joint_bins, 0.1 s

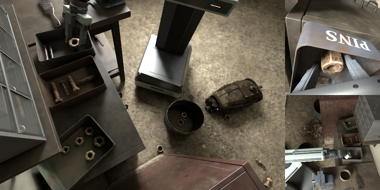R joints 47 24 18 -61 -35, 557 -442 928, 54 -17 -83, 30 95 0, 63. Torso joints 640. Camera 906 -47 1490, -35 -5 -93, -29 95 6

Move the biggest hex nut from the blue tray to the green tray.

128 128 128 128 128 80 128
